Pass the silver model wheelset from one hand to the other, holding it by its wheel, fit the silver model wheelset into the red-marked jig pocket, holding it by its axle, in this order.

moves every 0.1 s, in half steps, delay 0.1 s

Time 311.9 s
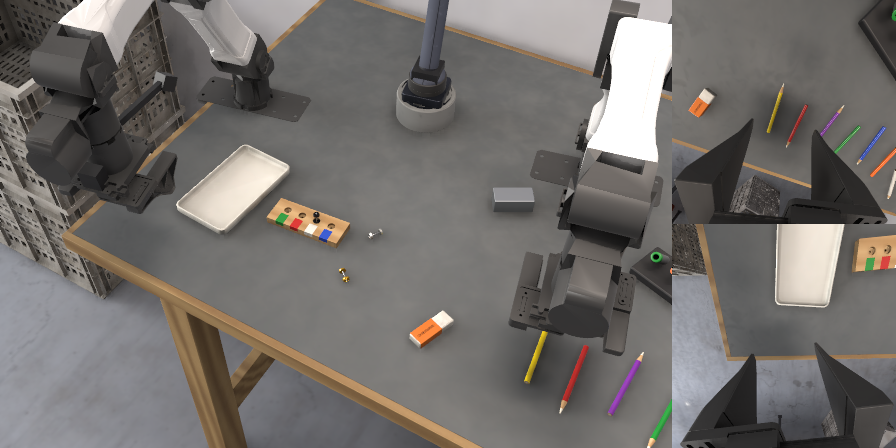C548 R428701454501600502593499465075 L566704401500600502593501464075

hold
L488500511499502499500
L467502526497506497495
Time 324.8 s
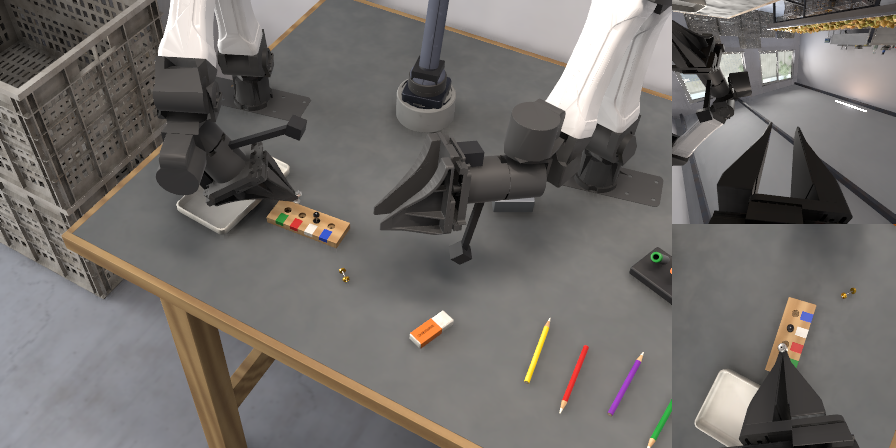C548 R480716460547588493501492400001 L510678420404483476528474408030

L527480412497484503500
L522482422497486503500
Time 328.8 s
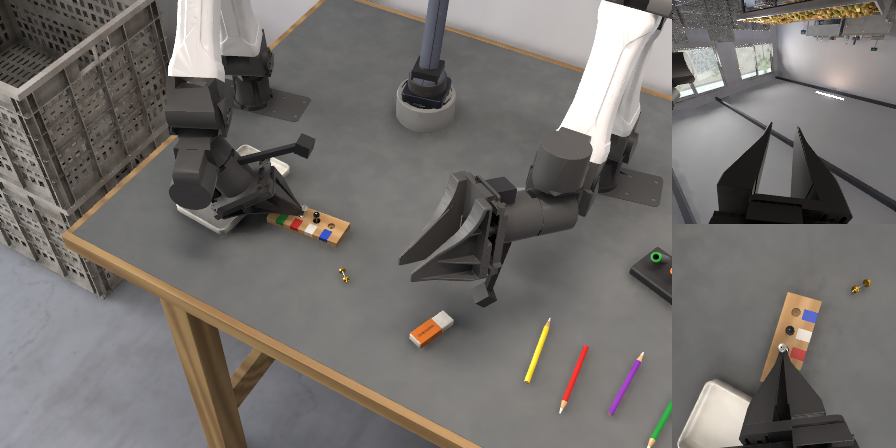C548 R482723460546589494501492400001 L516674401409480465540473412030

hold
R500502500501500501500
R500500500500500500516
hold
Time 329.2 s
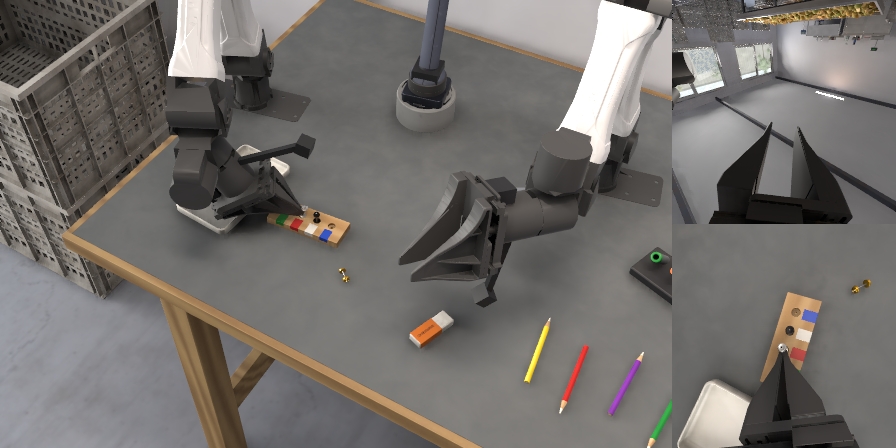C548 R482723460546589493501492400003 L516674401409480465540473412030

R501500501
hold
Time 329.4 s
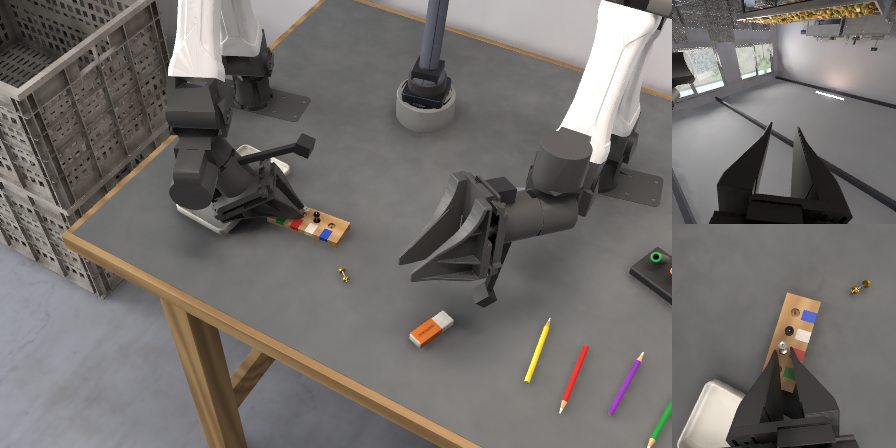C548 R482723460546588493501492400017 L516674401409480465540473412030

hold
hold
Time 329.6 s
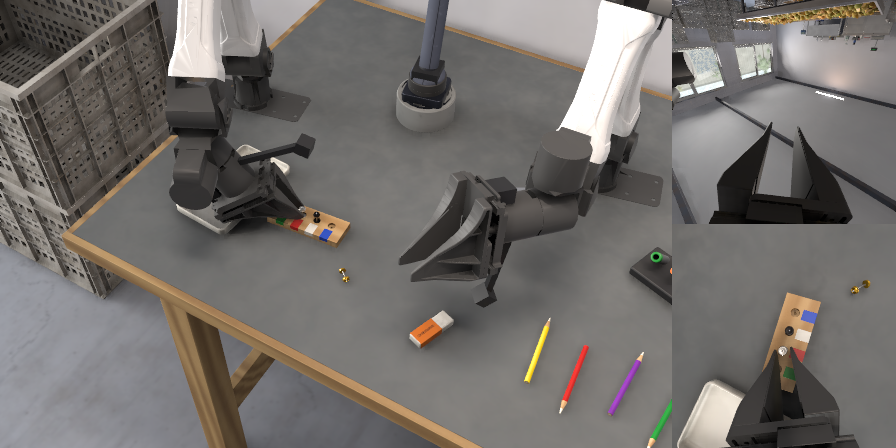C548 R482723460546588493501492400017 L516674401409480465540473412030

hold
R496496501500502500500
R493490501499504501500
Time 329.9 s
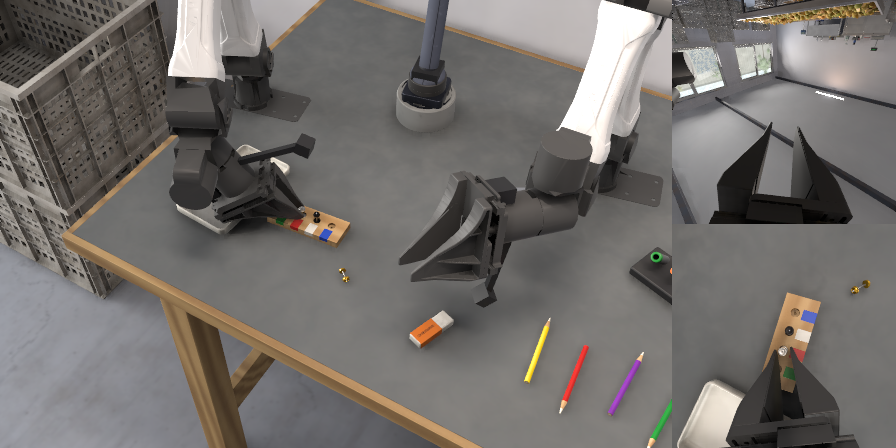C548 R482723460546588493500492400017 L516674401409480465540473412030

R490486501
R484484500499504501500
